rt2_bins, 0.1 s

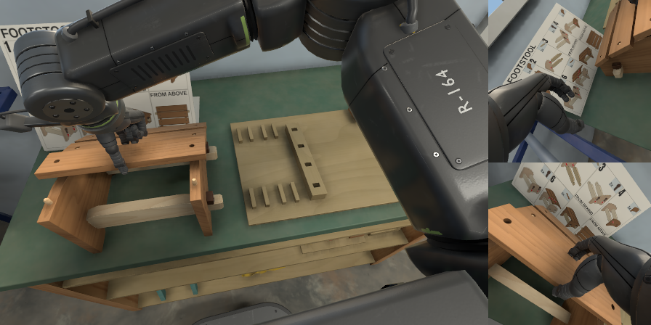R 443 122 928, -22 3 -98, 97 -5 -22, 51, tips 13 5 105, 20 69 106, 5 69 105, -8 37 47, -18 35 43. L 559 416 950, 0 0 -100, -71 71 0, 42, tips 12 -12 104, 20 -67 105, 6 -67 105, -8 -34 55, -18 -33 50. Base. Head -13 53. Camera 137 -26 1270, 57 -13 -81, -22 -98 0

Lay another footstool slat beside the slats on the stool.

0 127 128 127 128 128 128 140 128 128 128 128 128 128 128 128 128 128 128 128 128 128 128 128 128 128 128 128 128 120 128 128 128 128 128 128 128 128 128 128 128 128 128 128 128 128 128 128 128 128
